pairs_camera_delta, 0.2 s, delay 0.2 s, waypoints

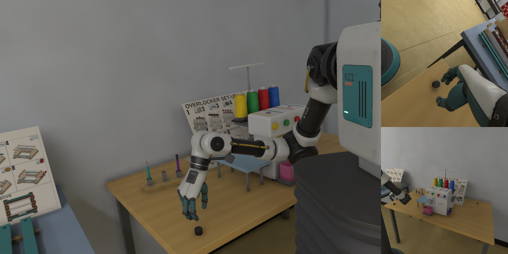R 28 269 909, 17 89 42, -59 43 -68, 40, tips 15 19 124, 23 75 125, 6 75 125, -10 40 66, -22 39 60. Base. Camera 1277, -10 -96 -25

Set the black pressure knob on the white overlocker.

position x=-8 y=+4 z=-11 rotation rx=-10.0 ry=+3.9 rz=+4.9 grip=-1 thumb thumb_x=+0 thumb_y=+0 thumb_z=+0 index index_x=+0 index_y=+0 index_z=+0 ring ring_x=+0 ring_y=+0 ring_z=+0 little little_x=+0 little_y=+0 little_z=+0 | base forward=+0 left=+0 turn_left=+0.0
